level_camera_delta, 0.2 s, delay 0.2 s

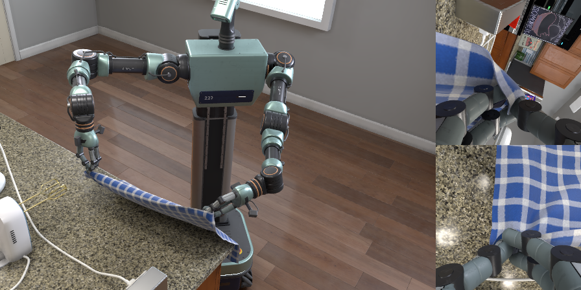R -397 968 1246, 1 99 -12, 88 -7 -47, 0, tips 0 -4 145, 12 3 147, -12 8 147. L 26 940 1016, -85 18 -49, 4 -92 -40, 0, tips 0 6 146, 12 -5 149, -12 2 146. Camera 2061, 3 56 83, 100 -6 0

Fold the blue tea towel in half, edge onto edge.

R501499501500500500501t500506498i500495498m500493497 L500500501500500500501t500487494i500515494m500507496
